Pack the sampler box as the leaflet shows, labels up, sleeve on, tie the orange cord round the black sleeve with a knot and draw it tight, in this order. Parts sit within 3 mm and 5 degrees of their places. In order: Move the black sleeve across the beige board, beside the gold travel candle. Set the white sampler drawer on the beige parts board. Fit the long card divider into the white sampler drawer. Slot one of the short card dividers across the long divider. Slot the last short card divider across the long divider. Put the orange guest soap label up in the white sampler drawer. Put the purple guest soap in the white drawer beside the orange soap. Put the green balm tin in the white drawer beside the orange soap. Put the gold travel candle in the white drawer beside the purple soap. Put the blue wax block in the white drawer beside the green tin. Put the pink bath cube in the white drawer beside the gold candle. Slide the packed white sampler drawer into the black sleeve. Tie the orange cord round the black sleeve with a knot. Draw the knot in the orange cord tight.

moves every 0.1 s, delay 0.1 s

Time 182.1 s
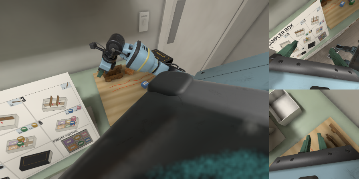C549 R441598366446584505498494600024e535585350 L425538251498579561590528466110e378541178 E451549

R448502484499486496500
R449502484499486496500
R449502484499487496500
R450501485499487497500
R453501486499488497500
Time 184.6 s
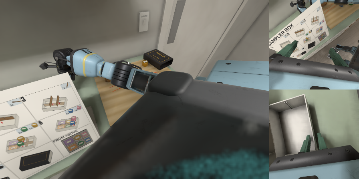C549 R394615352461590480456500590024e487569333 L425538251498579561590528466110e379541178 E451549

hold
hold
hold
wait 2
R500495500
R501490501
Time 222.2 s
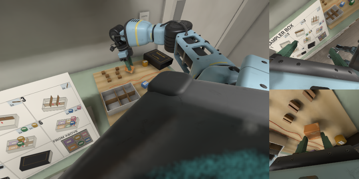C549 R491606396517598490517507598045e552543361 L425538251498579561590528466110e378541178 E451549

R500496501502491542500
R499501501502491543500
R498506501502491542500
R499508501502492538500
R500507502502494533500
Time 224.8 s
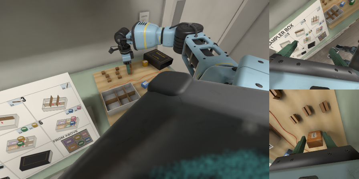C549 R486611396526597503485501599058e541543361 L425538251498579561590528466110e378541178 E451549

R496501499505499469500
R497502498503499480500
R499502498501500490500
R500501499
hold
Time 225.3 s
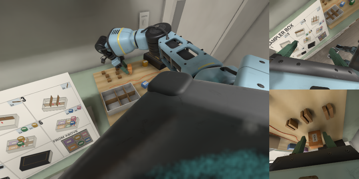C549 R485611395556583508485501599058e521545358 L425538251498579561590528466110e378541178 E451549

hold
hold
R501501500
R502501501500499501500
R502502501
R501501501501500501500
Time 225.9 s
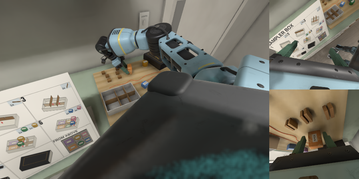C549 R485612396555583508484501599058e522545358 L425538251498579561590528466110e378541178 E451549

R501501500
hold
hold
R500500500500500500483
hold
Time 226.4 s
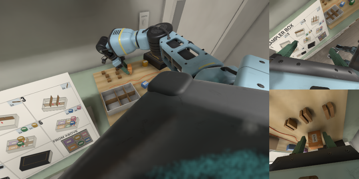C549 R486612396554584509484500599050e523545359 L425538251498579561590528466110e378541178 E451549

hold
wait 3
R500494500
R500487500
R500476497499499503500
R498470490498499506500
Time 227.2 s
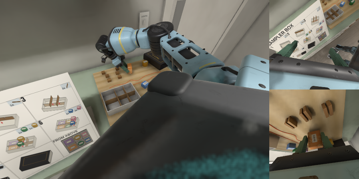C549 R486608395554584509484500599045e525542359 L425538251498579561590528466110e379541178 E451549

R494473476495498514500
R491483461492497523500
R489490451490496529500
R487494445489495533500
R486496443488495534500
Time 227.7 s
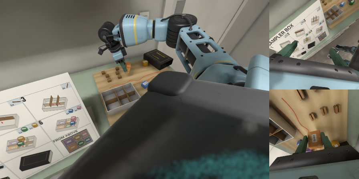C549 R481598377518598501477504597045e550539361 L425538251498579561590528466110e378541178 E451549

R486497442488495534500e554509493
R486497441488495535500e553510489
R486497441488494535500e550513486
R487497442488494535500e544512484
R488500443488494534500
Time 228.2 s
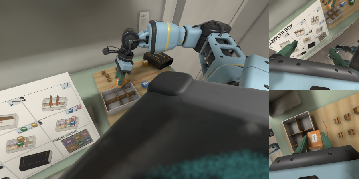C549 R473596346457588479464504593045e576545355 L425538251498579561590528466110e378541178 E451549

R490503448489495531500
R492504457491496526500
R495505474494498517500
R498507489497500508500
R499505496499500503500
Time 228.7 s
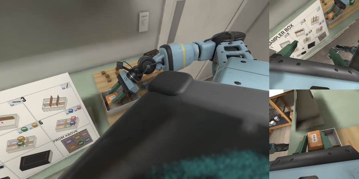C549 R469598324426557464457500590045e585549351 L425538251498579561590528466110e378541178 E451549

hold
hold
R500501500
hold
hold
R500502499500500501500
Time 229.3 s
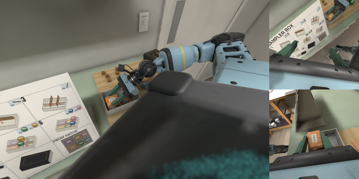C549 R469599324425556464456500590045e584549351 L425538251498579561590528466110e378541178 E451549

R499505498499500502500
R499509498499500502500
R499512499
R500510500500500501500
R500506500
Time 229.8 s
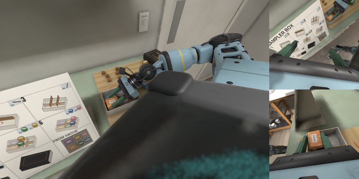C549 R469603323424554463456500590045e584551351 L425538251498579561590528466110e378541178 E451549

R500503500
hold
hold
hold
R500500500500500500510
R500500500500500500505
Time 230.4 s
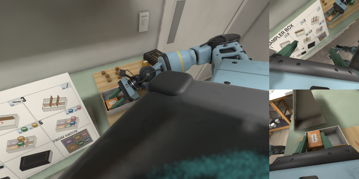C549 R469605323424554463456499590045e583551351 L425538251498579561590528466110e378541178 E451549

hold
hold
hold
hold
R501492501
R502484503499502499500
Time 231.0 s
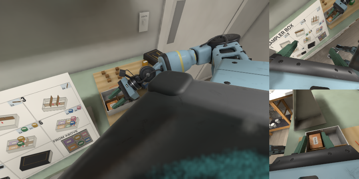C549 R469604323424554463456499590050e584551351 L425538251498579561590528466110e378541178 E451549

R507480512498508497500
R514480524497515493500
R524485537495524490500
R531492544494529488526
R537496544493531487500e530494477
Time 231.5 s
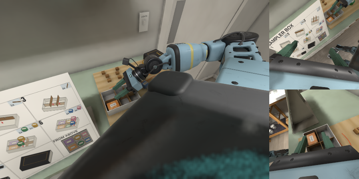C549 R477595336423561482484509598050e596545343 L425538251498579561590528466110e378541178 E451549

R541499542493532486500e528496476
R545501538493532486500e525498476
R549501534494531486500e523497476
R552504529493532486500e521496477
R554506526493533486500e516497480
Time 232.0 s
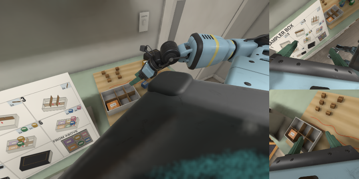C549 R501595356440579515544517588076e610543330 L425538251498579561590528466110e378541178 E451549

R555508525493533485500e513497484
R555509525493533485500e508497489
R553510525493533485500e503497496
R549511524493531486500e498497502
R538510519494524489500e497497504
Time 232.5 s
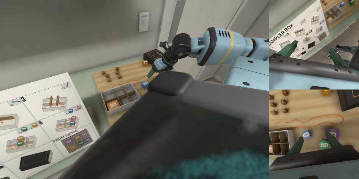C549 R530599370478593530590507543076e613542325 L425538251498579561590528466110e378541178 E451549

R526507513496516492500e497499504
R512503507498509496500
R503501502
R500501499500500499500
hold
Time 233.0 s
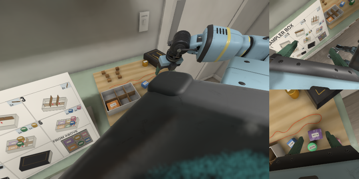C549 R540601375493596528597500522076e613541325 L425538251498579561590528466110e379541178 E451549

R500501500
R500506500
R500513500500499500500
R501519500
R501523500
